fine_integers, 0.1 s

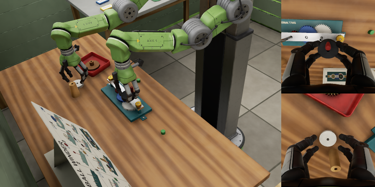R 603 -243 894, -1 0 -100, -64 77 1, 57, tips 18 -37 147, 18 36 147, -18 36 146, -18 -36 147. L 501 82 954, 1 0 -100, -1 100 0, 38, tips 19 27 146, 18 -27 146, -18 -27 146, -18 27 146. Base. Camera 903 921 1780, -36 -65 -67, -83 56 -10
60349,-24337,89361,10751,-29486,-96,5713,1822,-3672,14677,1842,3641,14675,-1842,3650,14647,-1842,-3640,14685,50113,8169,95354,-112,31358,78,3802,1883,2678,14614,1842,-2724,14614,-1842,-2677,14609,-1842,2743,14610,0,0,0

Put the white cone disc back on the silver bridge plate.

60370,-24324,89344,10750,-29489,-89,5766,1822,-3685,14679,1842,3688,14677,-1842,3681,14651,-1842,-3665,14686,48191,5867,95297,-109,31461,-7,2318,1851,1430,14281,1842,-820,14066,-1842,-777,14060,-1842,805,14060,-7,3,5
